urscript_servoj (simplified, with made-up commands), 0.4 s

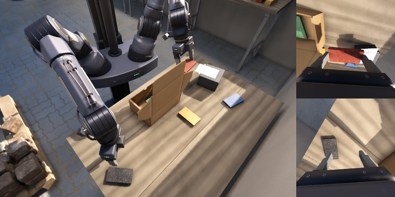R joints -3 50 -1 66 -20 66 -50, 603 -202 90, 1 2 -100, -87 48 0, 80. L joints -18 -4 -13 132 -47 43 58, 354 268 159, 32 15 -94, -41 91 1, 99. Torso joints 528. Base. Camera 863 -184 706, -56 26 -79, 43 90 -1
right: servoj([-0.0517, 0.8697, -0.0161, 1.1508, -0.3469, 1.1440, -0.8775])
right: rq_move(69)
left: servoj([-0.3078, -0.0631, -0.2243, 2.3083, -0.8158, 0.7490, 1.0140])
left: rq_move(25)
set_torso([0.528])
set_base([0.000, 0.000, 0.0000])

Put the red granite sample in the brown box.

right: servoj([-0.0010, 1.0768, 0.0060, 0.7688, -0.3664, 1.3140, -1.0847])
left: servoj([-0.4686, 0.1835, -0.0529, 2.2271, -0.8340, 0.7837, 1.3434])
left: rq_move(47)
set_base([0.000, 0.000, 0.0001])
